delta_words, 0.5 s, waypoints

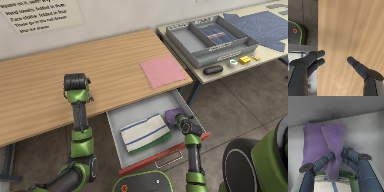R 226 861 379, 6 96 28, 36 24 -90, 7, tips 0 -11 142, 12 13 145, -12 14 145. L -317 638 460, -5 99 13, -40 -14 90, 56, tips 0 37 146, 12 -36 147, -12 -36 146. Base. Head -10 55. Camera 1552, 0 82 57, 100 0 0

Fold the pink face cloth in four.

R right 3 up 4 near 9 tipnear 2 tipright 1 open 49t500473503i500522502m500522502 L right 0 open 1t500500500i500500500m500500500 E500501
